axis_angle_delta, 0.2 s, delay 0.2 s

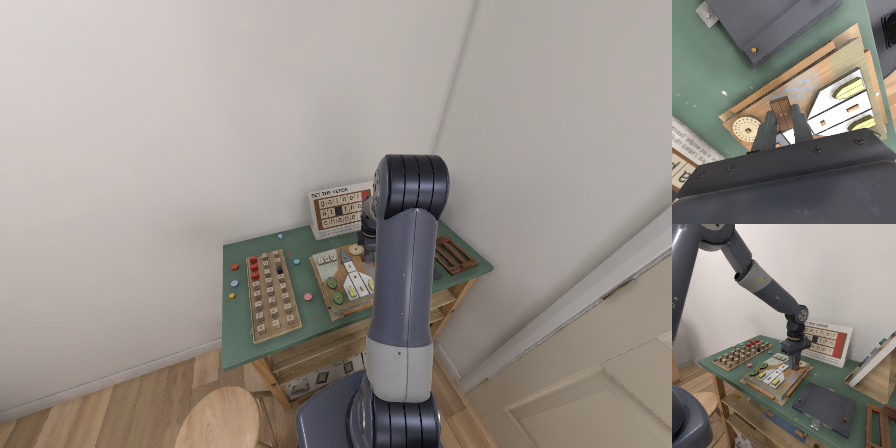R 488 -175 76, 0 0 -100, -96 27 0, 23. Base. Camera 20 123 702, 71 -26 -65, -35 -94 0

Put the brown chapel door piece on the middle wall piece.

position: -2.1 1.6 0.0; rotation: 0.00 0.00 -1.00 17.4; gripper: 0.0
base: 0.0 0.0 0.0
